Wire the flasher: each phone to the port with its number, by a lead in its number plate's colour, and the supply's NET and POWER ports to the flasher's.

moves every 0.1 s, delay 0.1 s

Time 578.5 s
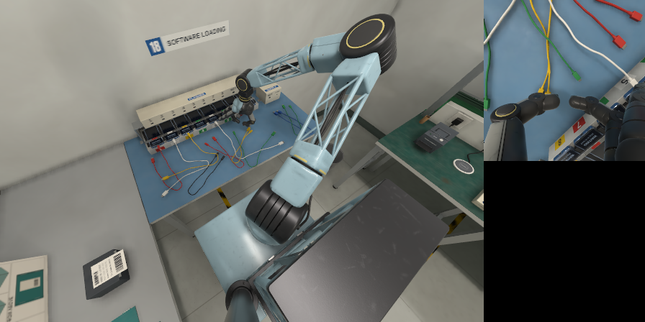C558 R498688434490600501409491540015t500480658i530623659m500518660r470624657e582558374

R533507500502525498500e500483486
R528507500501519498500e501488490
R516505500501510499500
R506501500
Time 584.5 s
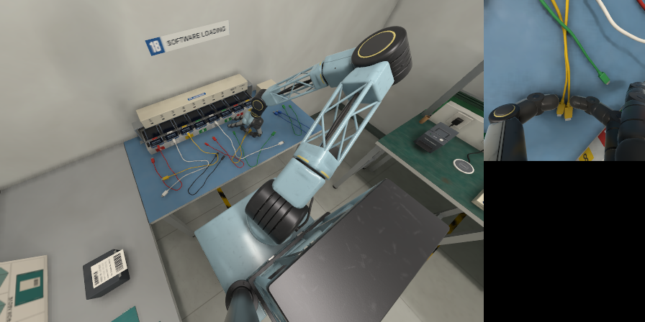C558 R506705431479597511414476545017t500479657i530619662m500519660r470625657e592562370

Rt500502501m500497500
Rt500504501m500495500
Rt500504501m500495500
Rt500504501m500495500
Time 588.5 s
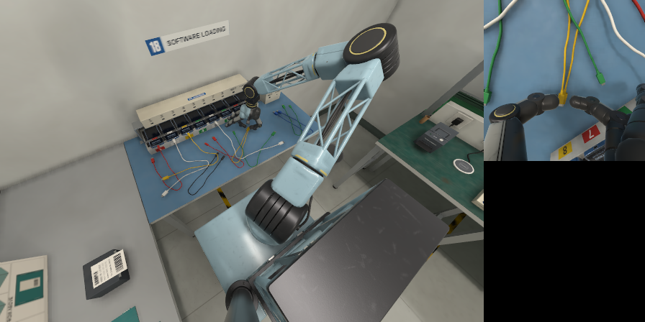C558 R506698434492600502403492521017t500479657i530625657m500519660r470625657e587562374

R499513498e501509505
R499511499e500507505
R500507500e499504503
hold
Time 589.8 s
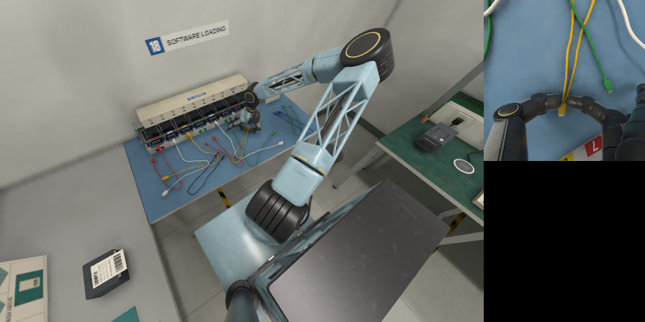C558 R506703434492600502403492521004t500484658i530625657m500511660r470625657e587566376

Rt500504500
Rt500504500
Rt500502498i500499501m500495497r500499501
Rt500506495i500496504m500487491r500494505
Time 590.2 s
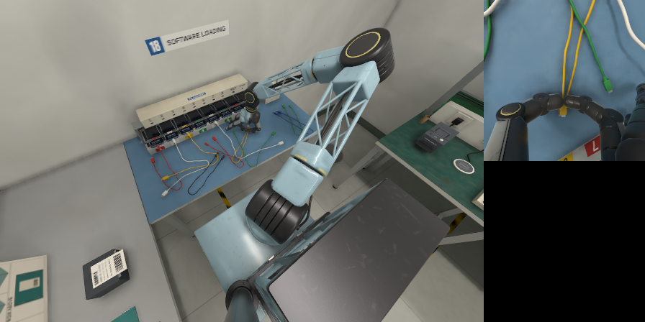C558 R506703434492600502403492521000t500487658i530625657m500508661r470625657e587566376

Rt500513491i500493506m500478485r500493506
R500498500t500514491i500492506m500477484r500493506
R500495500i500492506r500492506
R500488500i500492506m500477484r500492506
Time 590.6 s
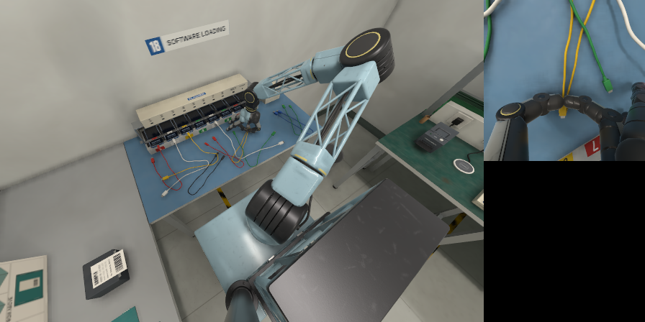C558 R506703434492600502403492521000t500487658i530618662m500507660r470619662e587565376

R500482500i500492505r500492506
R500479500t500515491i500492505r500492505
R499480499i500492505r500492505e502491492
R500487500i500492505m500476483r500493504e503496495
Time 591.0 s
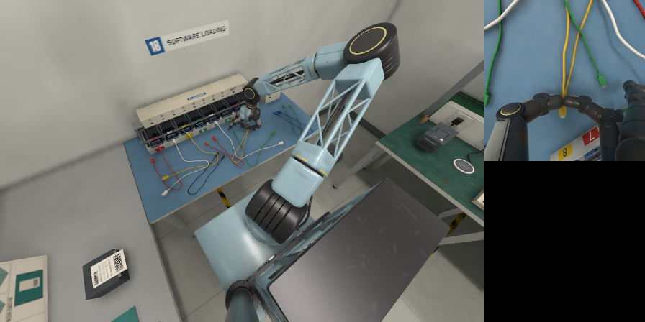C558 R506697434492600502403492521000t500487658i530609668m500507661r470610669e587561373

Ri500492505r500493504
R500500500t500515490i500491504r500494503
hold
R501499501500499500500i500495502r500496502
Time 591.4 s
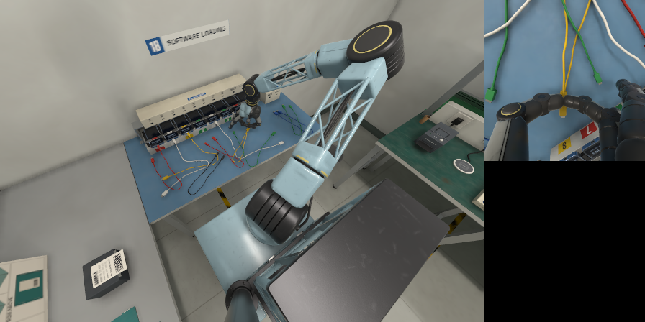C558 R506693434492600502403492521000t500488658i530600674m500507661r470601674e587560372

R507496510499494500500r500496502
R513493520498487500500
R518491528496479500500e514525506
R519492530495474500500e513531510
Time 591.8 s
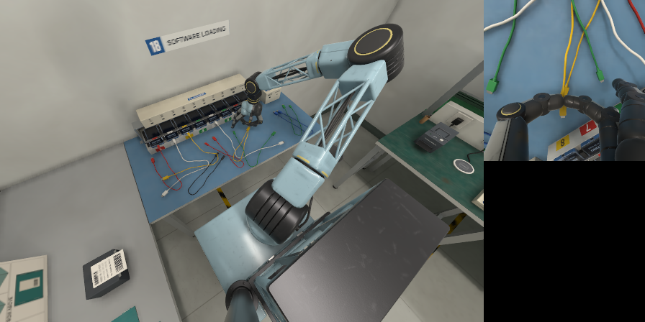C558 R509692438492600500401492512000t500488658i530595676m500507661r470596676e589563372

R521495532495470500500e507532514
R521499534495469499500e499531518
R520504538495470498500e491532523
R518508542496472498500e484531526
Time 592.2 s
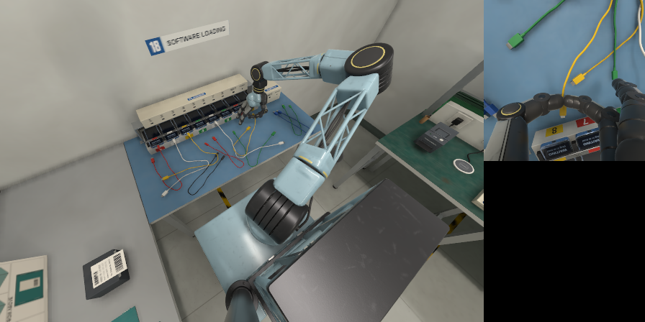C558 R518689450494599489405491472000t500488658i530595676m500507661r470596676e593576378

R509509539498481498500e480524524
R498507532e479518521
R493504519
R496502508
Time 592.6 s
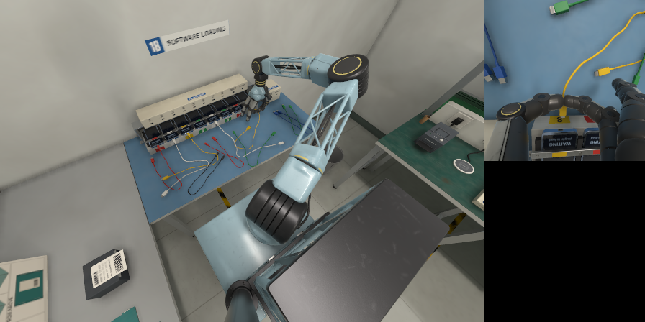C558 R522693466499599483416490447000t500488658i530595676m500507661r470596676e586587387

hold
hold
R497499506500500500500
R494499510499499500500
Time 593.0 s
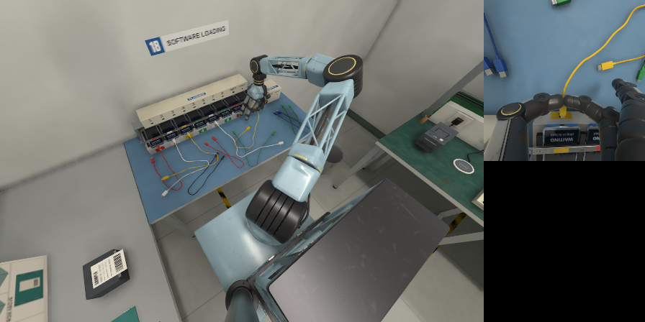C558 R521693468500599484416491447000t500488658i530595676m500507661r470596676e585588388

R493501510
R495502505
R498502503
R497502503500498500500
